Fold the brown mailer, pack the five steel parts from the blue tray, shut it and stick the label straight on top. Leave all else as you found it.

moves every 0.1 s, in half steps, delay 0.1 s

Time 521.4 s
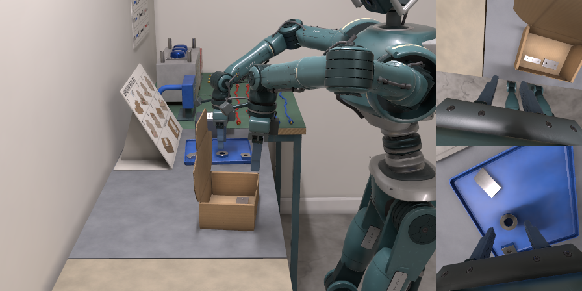C520 R501671728500600500513500599060e560580755 L520630585492600501511500599044e558557520

R498536499
R498518499
hold
R500500500
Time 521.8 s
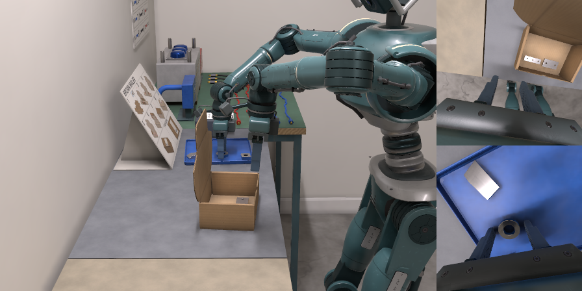C520 R501676728500600500513500599060e559582754 L520630585492600501511500599044e558557520

R500498500500500500460
R500500500500500500460
R500500500500500500460
R500500500500500500460
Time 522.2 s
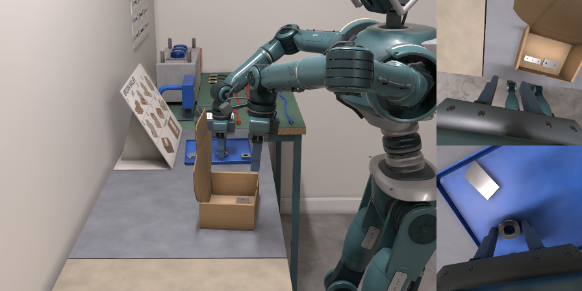C520 R501676728500600500513500599041e559582754 L520630585492600501511500599044e558557520

R500500500500500500460
hold
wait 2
R502468501
R501434498
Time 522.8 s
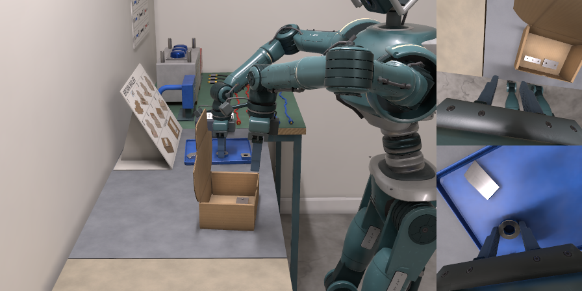C520 R501674728500600500513500599040e560581754 L520630585492600501511500599044e558557520

R502406489
R506400473
R513424434e496462495
R521460396
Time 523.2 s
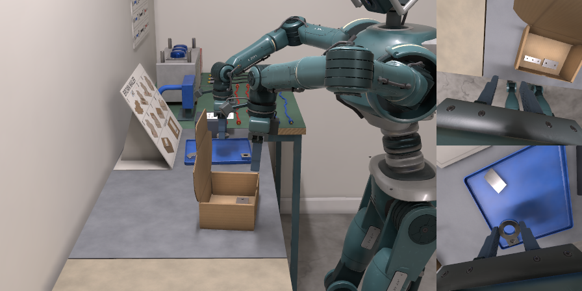C520 R502656723499600500513500599040e563576757 L520630585492600501511500599044e558557520

R525484377
R525494373
R525496373
R525496373
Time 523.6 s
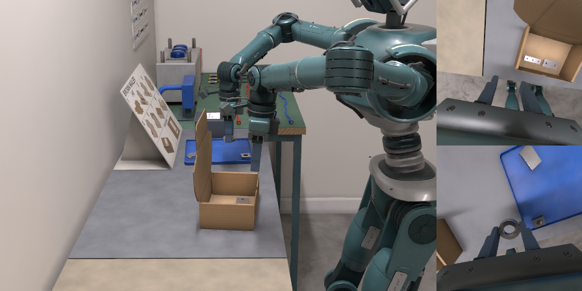C520 R508653694500600501513499599040e552572748 L520630585492600501511500599044e558557520

R517496371e435492428
R507498372e435492418
R495498371e437498407
R485498372e443504399
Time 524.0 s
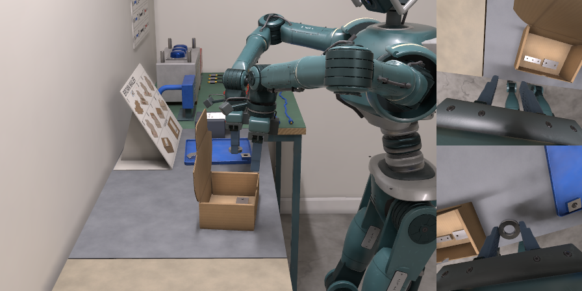C520 R510652670500600501513499599040e542570735 L520630585492600501511500599044e558557520

R477496373e449508389
R472496373e459510386
R475498372
R474500377497500501500
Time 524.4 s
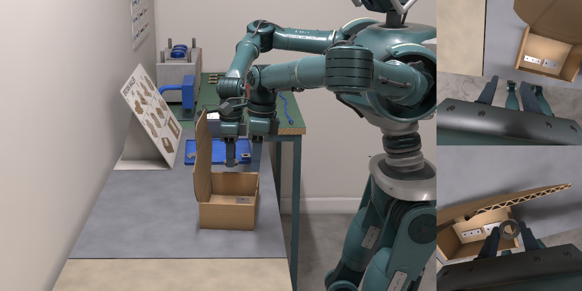C520 R505652642500600501513499599040e531572711 L520630585492600501511500599044e558557520

R478516396
R481530420
R490526457
hold
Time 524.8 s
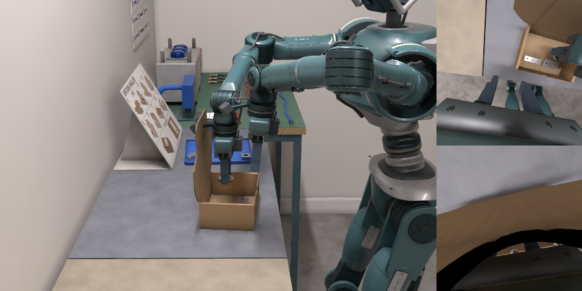C520 R501656622501600500513500599040e528578689 L520630585492600501511500599044e558557520

R496500502
hold
hold
hold
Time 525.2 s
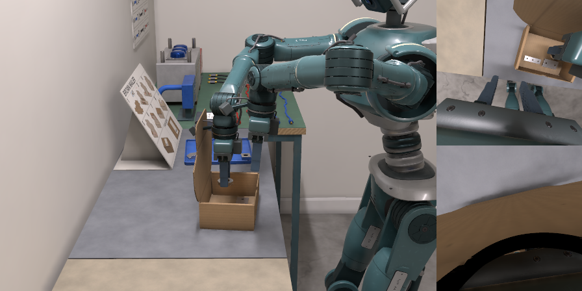C520 R501656621500600500513500599040e528579687 L520630585492600501511500599044e558557520

hold
R499534502
R497570501
R500586500
R500576500
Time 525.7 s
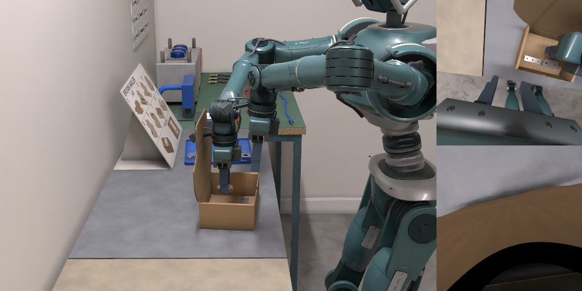C520 R500664622500600500513500599040e528583686 L520630585492600501511500599044e558557520

R501554498
R500530500
R500512500
hold
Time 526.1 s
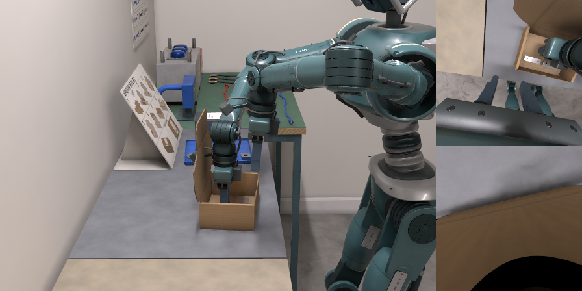C520 R500676622500600500513500599040e529591683 L520630585492600501511500599044e558557520

hold
hold
hold
R500500500500500500511
hold
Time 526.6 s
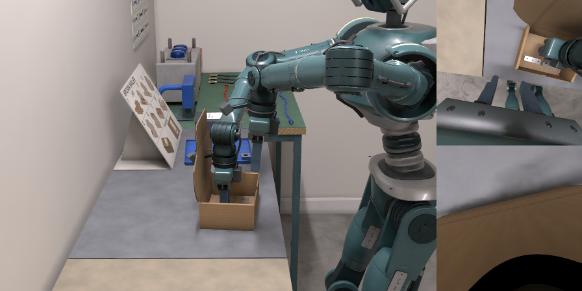C520 R501676622500600500513500599045e529591683 L520630585492600501511500599044e558557520

hold
hold
R500470500
R500418500
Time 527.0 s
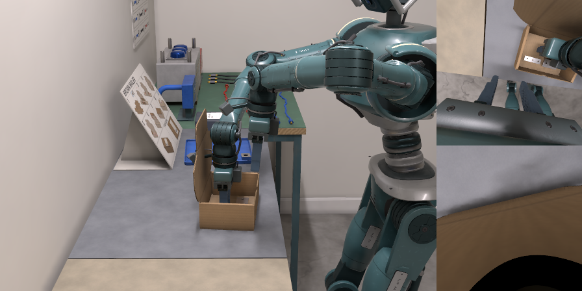C520 R501676622500600500513500599051e529591683 L520630585492600501511500599044e558557520

R504390519500502500503
R510396553500506500500e496424567 Le500502500
R517428586501510498505
R522466614501512498500
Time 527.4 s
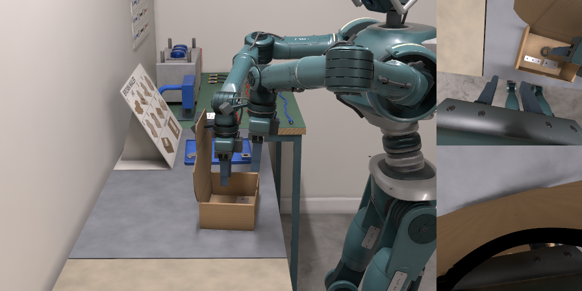C520 R502655629499600500516500599058e528578692 L520630585492600501511500599044e558557520

R525492628501514498505
R526500633501514498500
R526502630501514498505
R520502632500516500500e553488608
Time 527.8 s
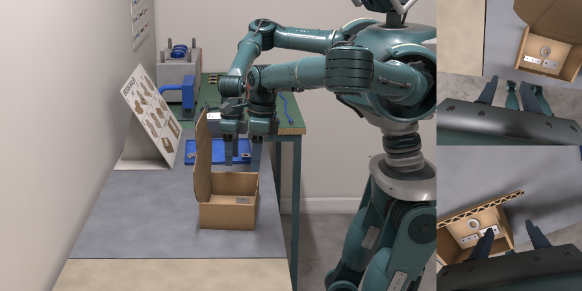C520 R507652658500600500527500596069e535571723 L520630585492600501511500599044e558557519

R506504631501516498500e558490600
R479504628501516498500e553502579
R456506622501516498500e543506558
R439506616500514500500
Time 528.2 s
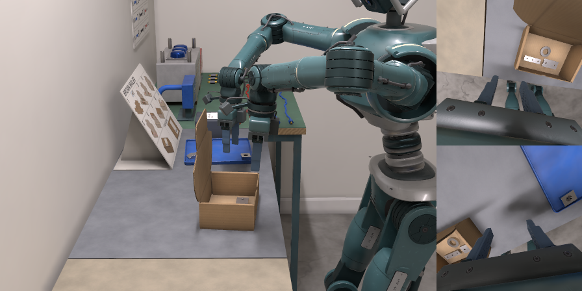C520 R504653686500600500538500592069e546571741 L520630585492600501511500599044e558557519

R428504611500514500503
R426506610500516500500
R427508608502516501500
R428508611502514501500
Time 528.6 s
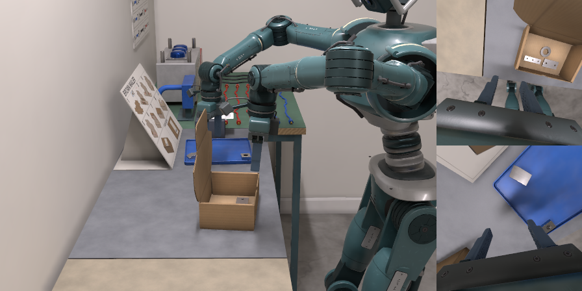C520 R490654707500600499547501588072e549573745 L520630585492600501511500599044e558557519

R437526597500514500500
R451560573500512500500
R468566544502508501500
R486538517
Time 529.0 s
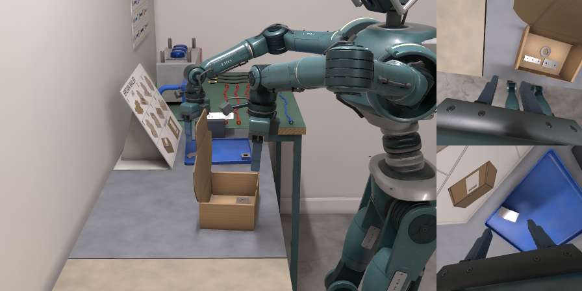C520 R478662725501600499555500583072e547580742 L520630585492600501511500599044e558557519

hold
hold
R500500500
R500502500500516500500
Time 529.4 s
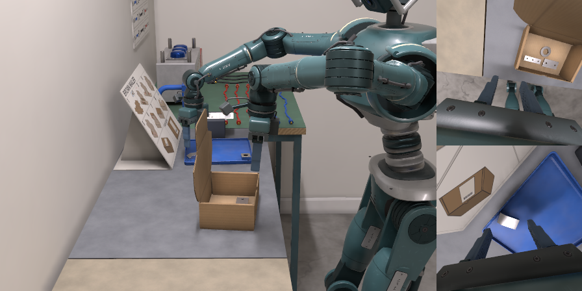C520 R477665726500600500556500583072e545583741 L520630585492600501511500599044e558557520

R500502500500548500500e495494497
R501504498500570500500
R499504497500576500500
R501504498500574500497
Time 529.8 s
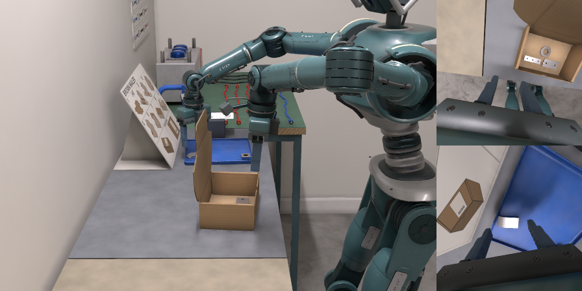C520 R477665726500600500586500551072e545582740 L520630585492600501511500599044e558557519

R500506500500576500500
R500504500500576500495
R501504498498576499500
R500504500498576499496
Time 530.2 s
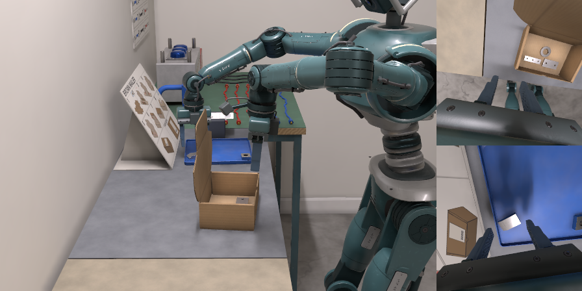C520 R478666726500600500600500497067e545582740 L520630585492600501511500599044e558557519

R500506500500576500500e498494496
R500506500500576500494
R500504500500576500500
R502506501500576500494
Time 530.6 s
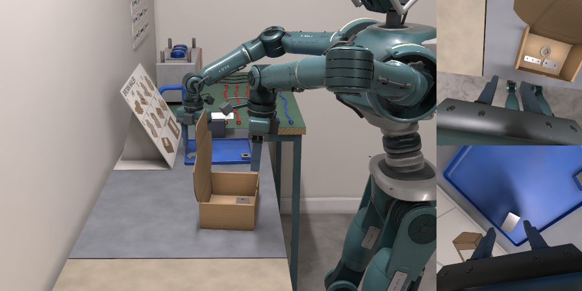C520 R478668726500600500583500444057e544582739 L520630585492600501511500599044e558557519

R501506498500576500500
R501514498500570500496
R501526498500556500500
R500536500500538500500
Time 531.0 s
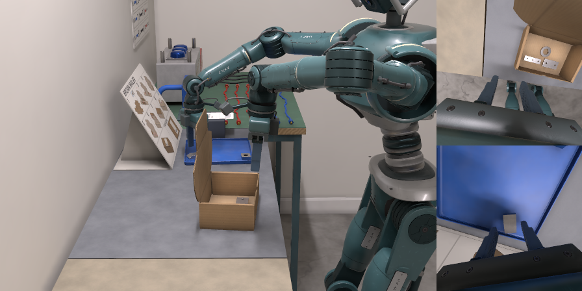C520 R478670726500600500549500413047e544582739 L520630585492600501511500599044e558557519

R498534499499518502500
R500524500500504500460
R500510500500500500460
R500502500500500500462
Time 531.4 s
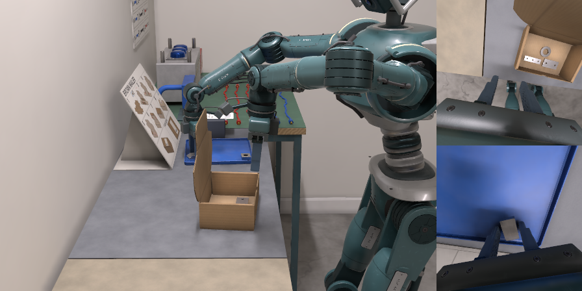C520 R478676726500600500538500407034e543586737 L520630585492600501511500599044e558557519

hold
hold
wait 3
R500470500500498500500
R501436498500496500500e509456516
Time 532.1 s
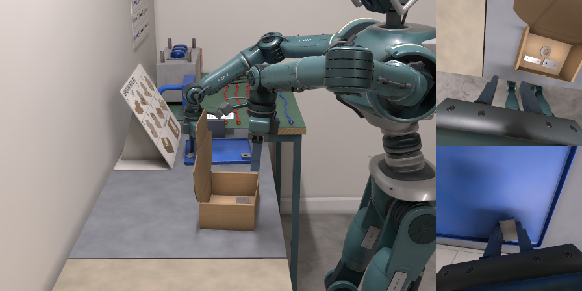C520 R478674726500600500538500408027e543585738 L520630585492600501511500599044e558557519

R506406494500488500500e514442522
R517400482500476500500e524436526
R540424452500458500500e527448528
R565458421501440498500e527466525
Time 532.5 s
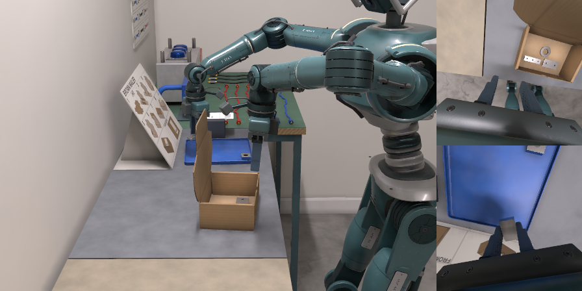C520 R480657723499600500550500413027e546575741 L520630585492600501511500599044e558557519

R578482405501432498500e520472516
R580492402500430500500
R580496402500430500500
R579496401498430499500
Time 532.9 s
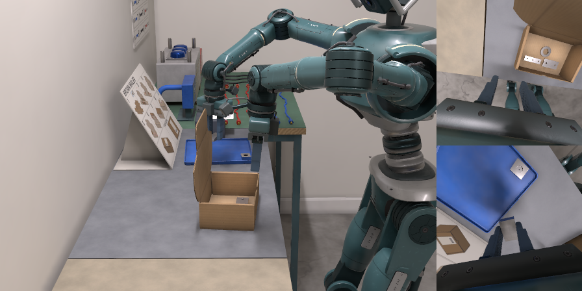C520 R499653701499600501589501454027e551568745 L520630585492600501511500599044e558557519

R576498397499430497500
R566498395501430498500
R543498386500426500500e454490443
R517498379498426499500
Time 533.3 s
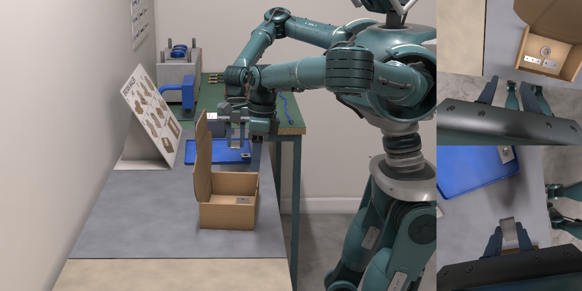C520 R512652681500600501600500498027e547566741 L520630585492600501511500599044e558557520

R493498375499428497500
R477498376500430500500
R472498377499430502500
R472498377499432502500
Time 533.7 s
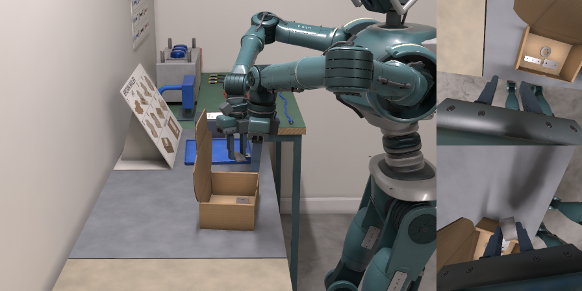C520 R510652654500600501586500551027e535567721 L520630585492600501511500599044e558557520

R470496376500432500500e472514387
R470496376500430500500
R470496376499430502500
R471502382499434502500
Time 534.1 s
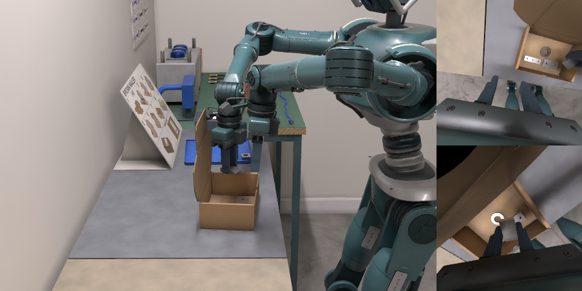C520 R504651628501600501550499587027e529571697 L520630585492600501511500599044e558557520

R473518400499444502500
R480532422499456502500
R489524459499476502500
R493508488499492502500
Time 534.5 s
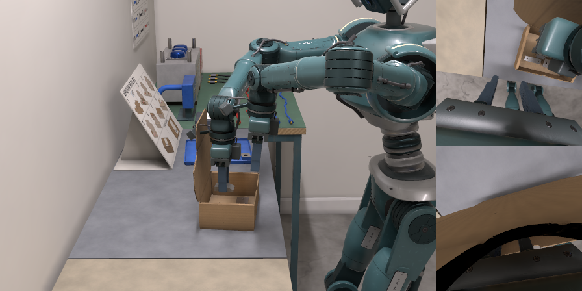C520 R499656607501600500513500599027e531581672 L520630585492600501511500599044e558557520

hold
hold
hold
hold
hold
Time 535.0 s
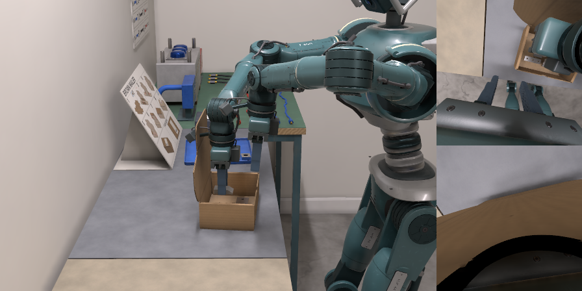C520 R499656607500600500513500599027e531581672 L520630585492600501511500599044e558557520

R499500502
R497500501
hold
hold
hold
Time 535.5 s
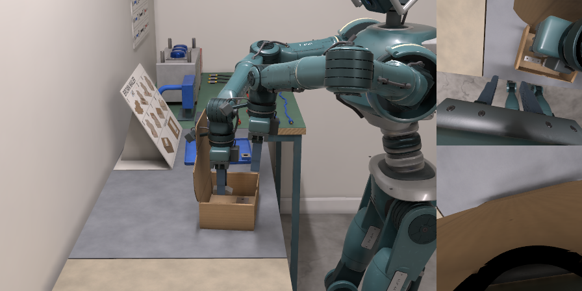C520 R498656608500600500513500599027e531581672 L520630585492600501511500599044e558557519

R500534500
R501568498
R501584498
R500576500
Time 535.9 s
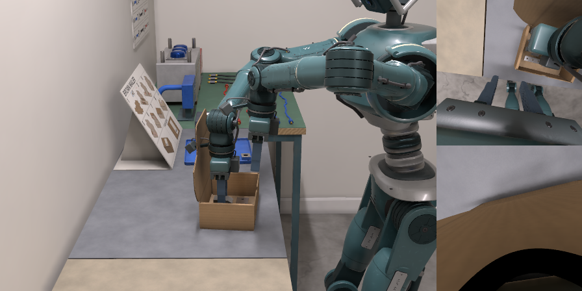C520 R499666607500600500513500599027e531586671 L520630585492600501511500599044e558557519

R500554500
R501530498
R500512500
hold
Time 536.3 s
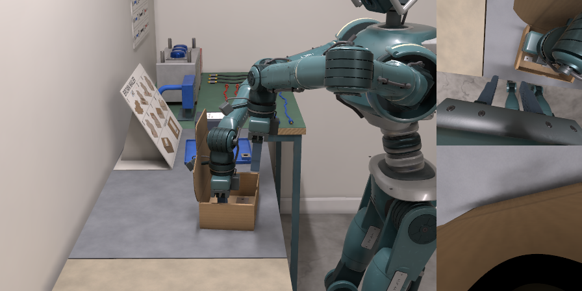C520 R499676607500600500513500599027e533594668 L520630585492600501511500599044e558557519

hold
hold
R498498499500500500511
hold
hold
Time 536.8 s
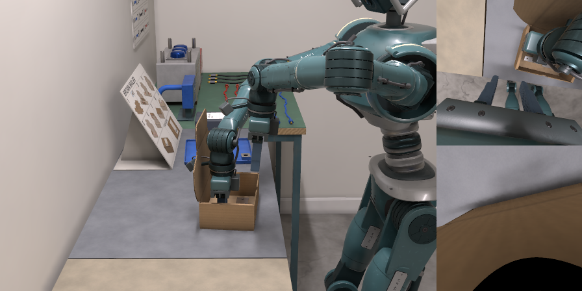C520 R498676608500600500513500599032e533594668 L520630585492600501511500599044e558557520

hold
R502492501
R502446501
R500398507
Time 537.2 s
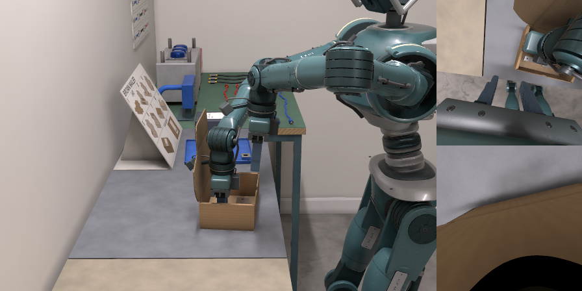C520 R499672608500600500513500599038e532591669 L520630585492600501511500599044e558557519

R507390536500498500500
R515414571501496498503
R519450604501494498500e487444612
R523484624500494500504e497458623
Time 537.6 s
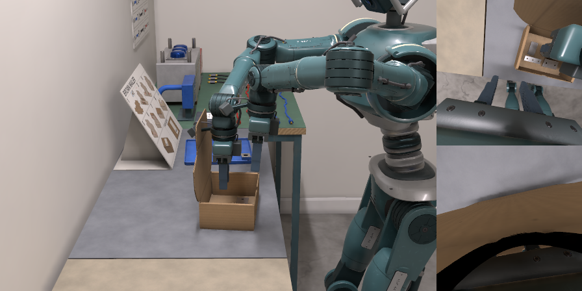C520 R501653621500600500510500599041e528576687 L520630585492600501511500599044e558557519

R524502632500494500500
R526506633501494498500
R526504633501494498500
R524504632501494498504
